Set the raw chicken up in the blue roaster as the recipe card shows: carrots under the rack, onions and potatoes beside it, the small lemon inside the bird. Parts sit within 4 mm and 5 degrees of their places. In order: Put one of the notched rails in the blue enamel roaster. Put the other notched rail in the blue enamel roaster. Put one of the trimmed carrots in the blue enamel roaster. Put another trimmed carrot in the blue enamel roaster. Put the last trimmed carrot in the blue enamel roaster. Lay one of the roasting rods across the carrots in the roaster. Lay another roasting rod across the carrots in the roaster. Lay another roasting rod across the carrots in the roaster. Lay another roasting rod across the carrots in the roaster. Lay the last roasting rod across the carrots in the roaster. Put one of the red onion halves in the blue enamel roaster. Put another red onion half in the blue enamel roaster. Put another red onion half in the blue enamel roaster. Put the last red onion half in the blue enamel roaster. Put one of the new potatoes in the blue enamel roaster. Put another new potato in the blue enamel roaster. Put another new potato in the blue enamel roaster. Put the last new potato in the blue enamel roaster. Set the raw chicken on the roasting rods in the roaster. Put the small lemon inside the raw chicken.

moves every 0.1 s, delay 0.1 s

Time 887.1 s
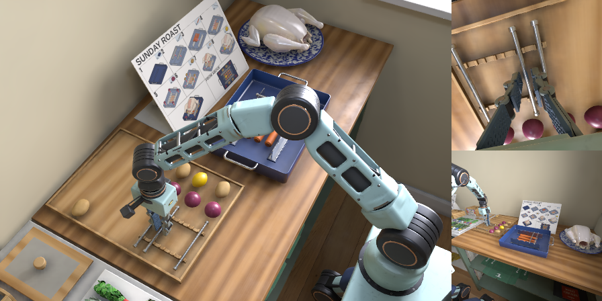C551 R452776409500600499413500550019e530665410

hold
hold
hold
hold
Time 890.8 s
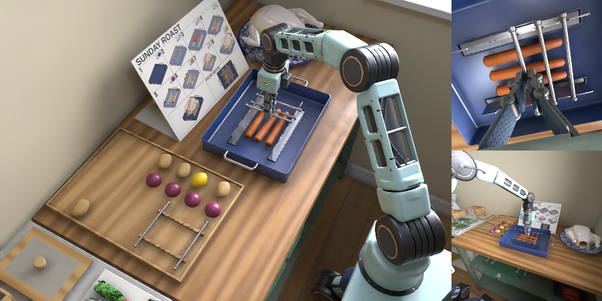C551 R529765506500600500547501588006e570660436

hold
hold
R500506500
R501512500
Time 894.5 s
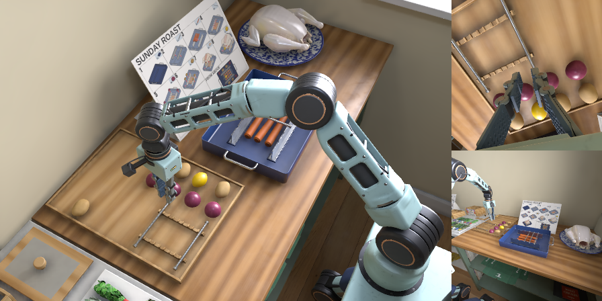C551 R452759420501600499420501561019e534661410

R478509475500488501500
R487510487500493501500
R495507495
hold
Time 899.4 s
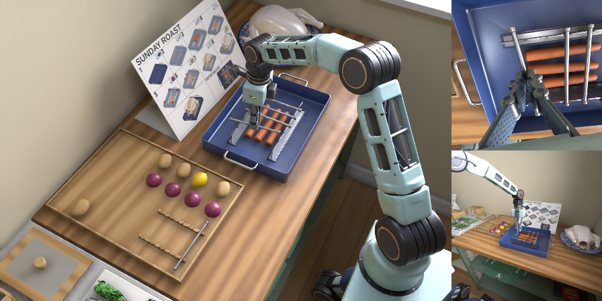C551 R520762493499600499541501591006e568654430

R514510514501507499500
R505506506501503499500
R501502502
hold
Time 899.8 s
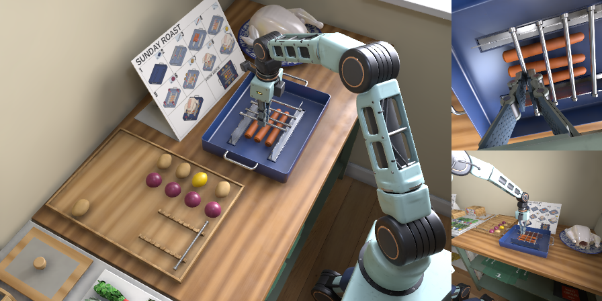C551 R524765497500600500547500588006e568656432

hold
R500506499
R500512499500500501500
R500512500
R500508500
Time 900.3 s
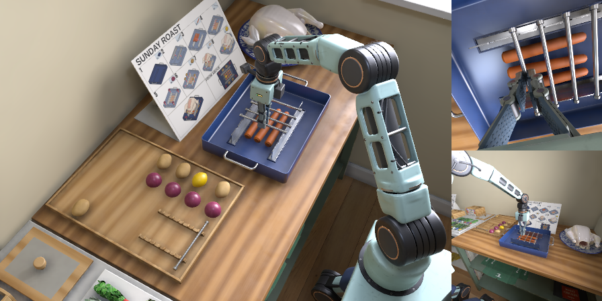C551 R524769497499600500547501588006e568657433

hold
R501502500499500500510
hold
R500500500
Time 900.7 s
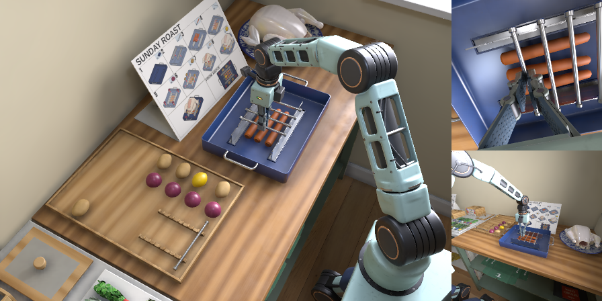C551 R524770497499600499547501588007e568657433

hold
hold
hold
R499488498
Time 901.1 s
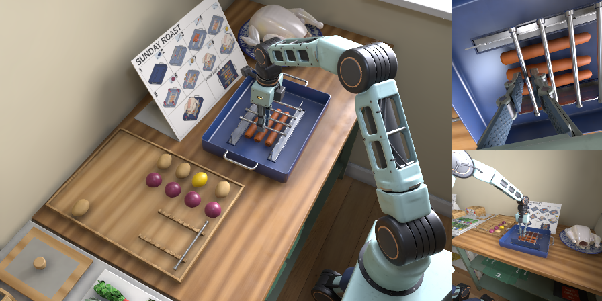C551 R524770497499600499547502588016e568658433

R497477494500498500500
R491475481500492500500
R484480468500486500500
R480487462500483500500
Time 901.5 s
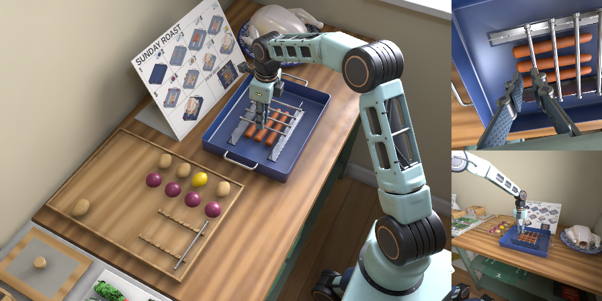C551 R522761491499600499539501592016e569653429

R479493460500482500500e500488484
R479498460500482499500
R479500460499482500500
R479500459499482500500
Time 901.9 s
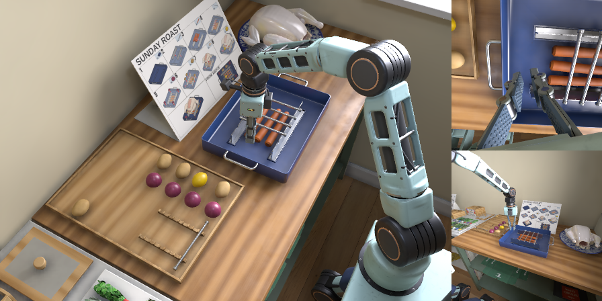C551 R511759471499600499509501600016e568646419

R480500460500483500500
R480500460500483500500
R479500459499482500500
R479500460499482500500
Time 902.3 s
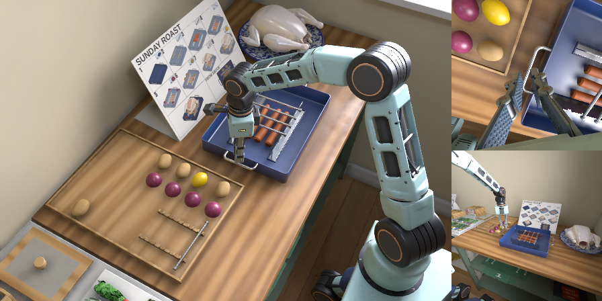C551 R503759455500600499486501599016e566643414

R479500460500483500500
R480500460500483500500
R480500460500482500500
R479500460500482500500
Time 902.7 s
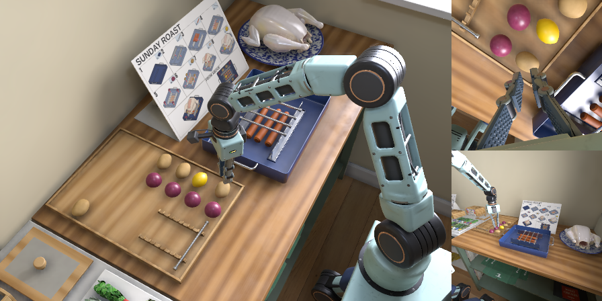C551 R494759438500600499460501592016e563642409

R479500460499483500500
R479500460499483500500
R480500460500483500503
R480501460500483500500e488504497
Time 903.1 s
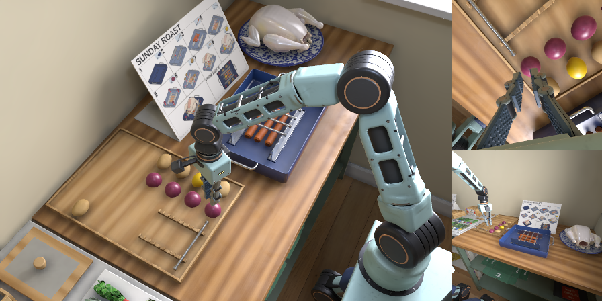C551 R485759420500600499437501578016e559642406

R479501459499482500500
R480503461499482500500
R481506463500484501500
R486509474500489501500
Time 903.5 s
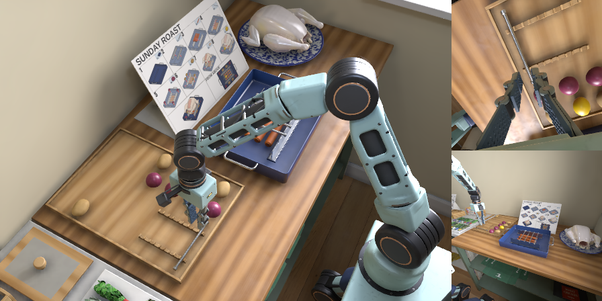C551 R475760400501600500417501556019e550645403

R492511485500493500500
R497507494
R499502498
hold
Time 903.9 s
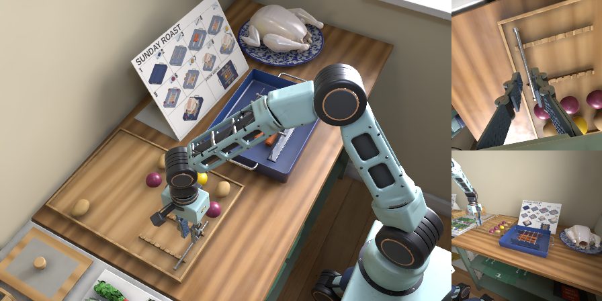C551 R473763396501600500413501550019e547647403

hold
R500509500
R500518500499500501500
R500524501
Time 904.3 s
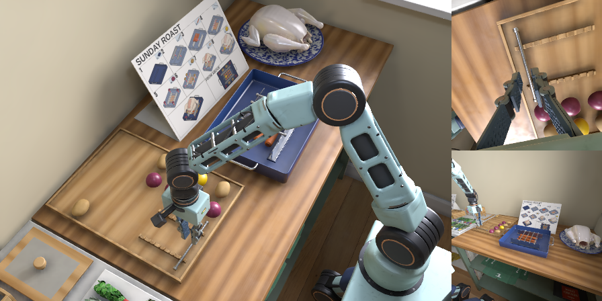C551 R473766396501600499414501550019e547647403

R501524501
R500519499
R499511499
R500505500
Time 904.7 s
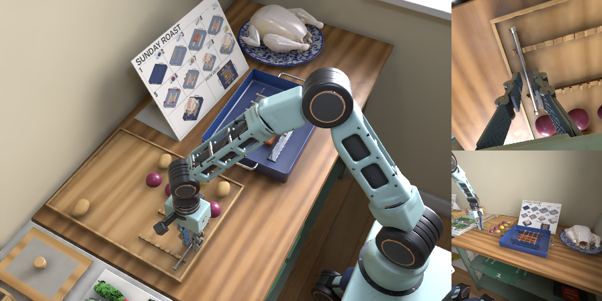C551 R473775396500600499414501550019e543651405

hold
hold
R500500500500500500481
hold
hold
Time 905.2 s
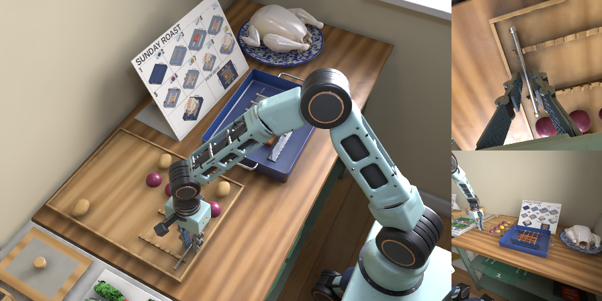C551 R473776396500600499414500550019e542651405

hold
hold
hold
hold
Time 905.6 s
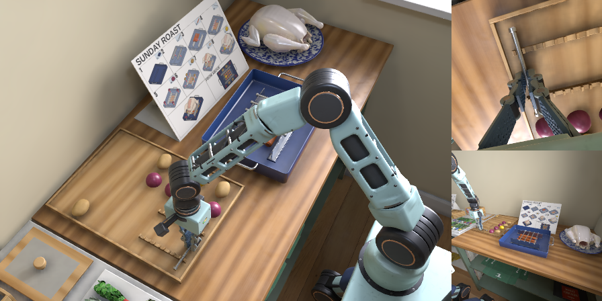C551 R473776396500600499414500550006e542651405

hold
R500492500
R501483502
R505472510500504500500
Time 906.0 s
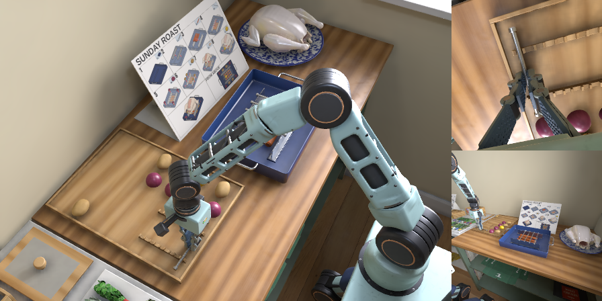C551 R473775396500600499414501550006e543651405

R510467519500510500500
R515474529500514500500
R518486535500517499500
R519494538500518499500
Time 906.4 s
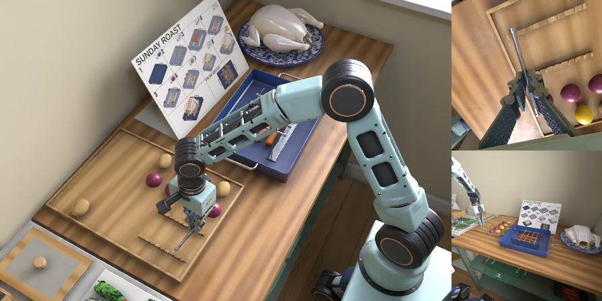C551 R477762404499600499421500561006e552645404

R520498538500518500500
R520500537500518500500
R519500538500518499500
R518500538500518499500
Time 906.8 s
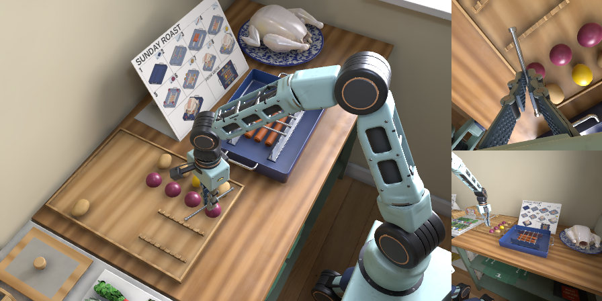C551 R486761421499600499441501581006e558642406

R519500539501519500500
R520500538501518500500
R519500537501518500500e509502511
R519500538500518500500e508503512
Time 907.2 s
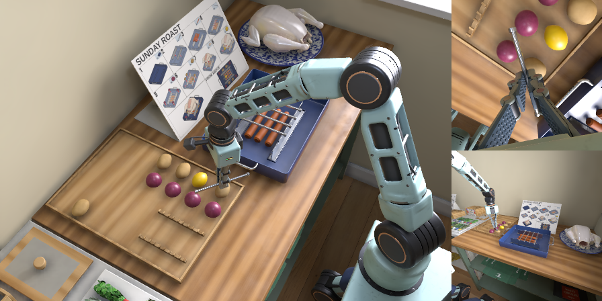C551 R494761438499600499466501594006e562642409

R520500539500518500500e506503511
R519499538501518500500
R519500538501519499500
R519500538500518500500
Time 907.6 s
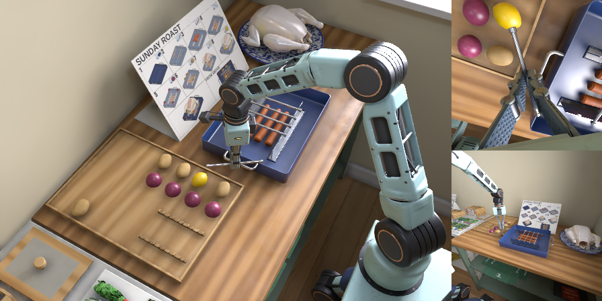C551 R503761455499600499493501600006e565643414

R520500539500518500500
R520500538501518500500
R519501537501518500500
R519503537500518500500
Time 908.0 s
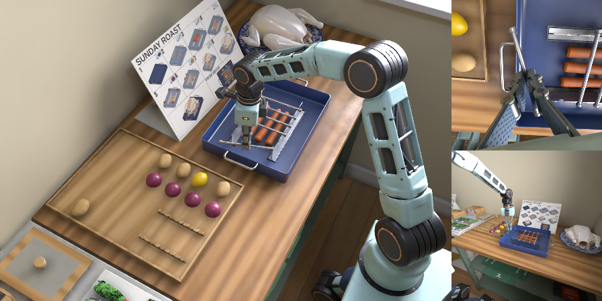C551 R511761472500600499522501598006e567646420

R518505536500517500500
R513509526500512500500
R507510515501507500500
R503507507501504500500
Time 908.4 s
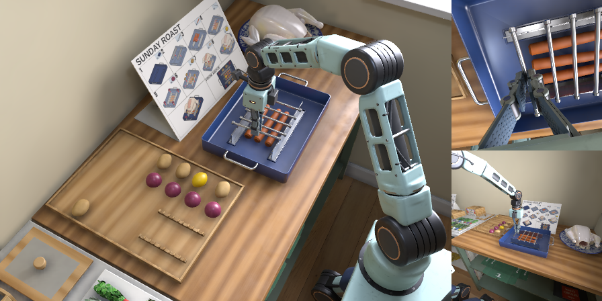C551 R519764487499600499545502589006e567652427

R501501502
hold
hold
R500506499
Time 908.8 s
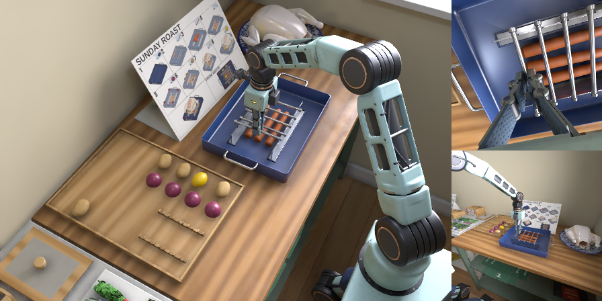C551 R520765488499600499547501588006e567652427

R500512499
R500513500
R500509500
hold
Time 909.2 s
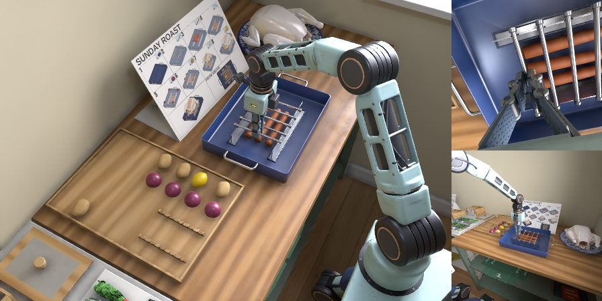C551 R520770488499600499547501588006e566654429

R500501500500500500510
hold
hold
hold
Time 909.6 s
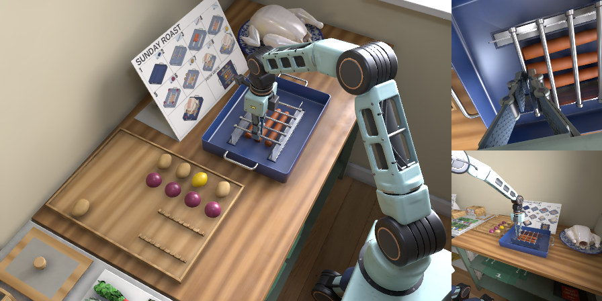C551 R520770488499600499547501588012e566654429

hold
hold
R498487498
R493475495499502500507
R480474484499505501500
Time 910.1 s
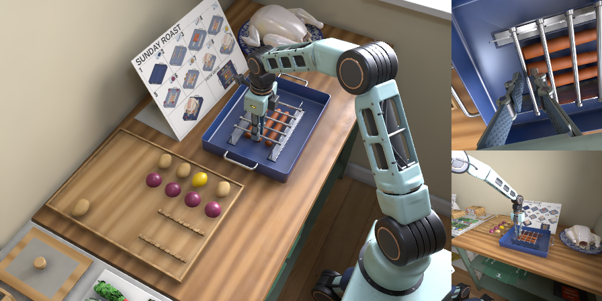C551 R519768488499600499547501588016e566653428

R466481474498508501514
R458489469498510501500
R456495468498511501506
R457498468498511501500
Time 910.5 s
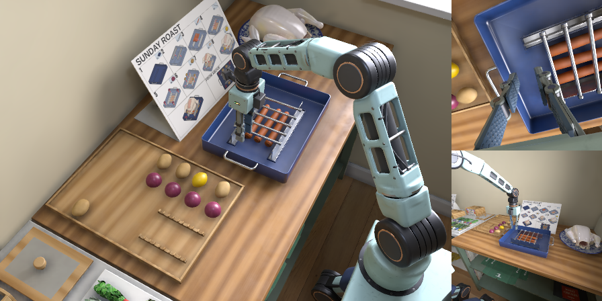C551 R504759476498600497559504581032e560650421

R457500468498510502507
R456501467498510502500e483505493
R456501467498511502507
R457500468498511502500
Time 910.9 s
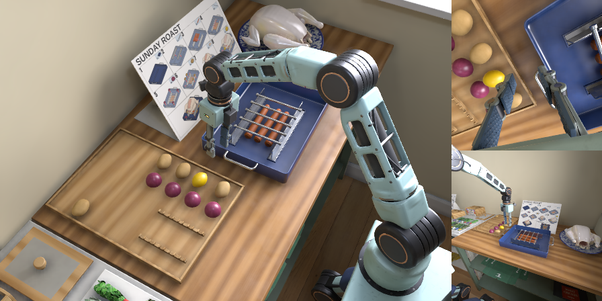C551 R487759463495600495569507572043e553652418

R456500467498510502507
R456502468498510503500
R459504470498510503503
R470506478499507502500
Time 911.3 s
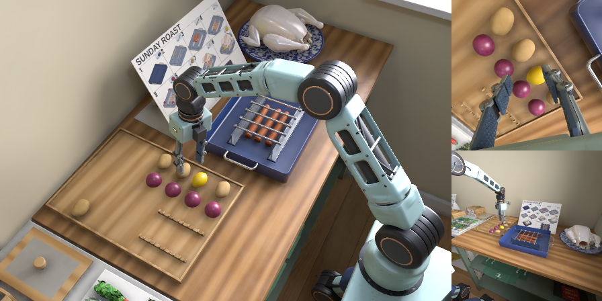C551 R465760448491599493581511558057e541656413

R482508487500504501500
R492505494499502501500
hold
R500500500500500501500
